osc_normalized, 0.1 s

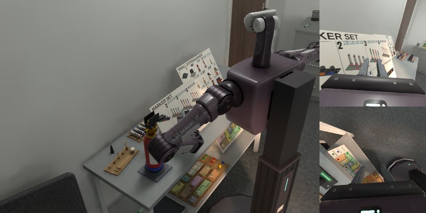R 323 -580 47, -1 -1 -100, -96 26 1, 48. L 403 118 194, 84 -55 -2, -54 -84 3, 24. Base. Camera -607 960 1084, 70 -47 -54, -59 -81 -7

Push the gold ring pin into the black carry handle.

[0.000, 0.000, 0.000, 0.000, 0.000, 0.000, 0.14, 0.074, 0.003, 0.121, 0.119, -0.021, -0.017, 0.35, 0.000, 0.000, 0.000]
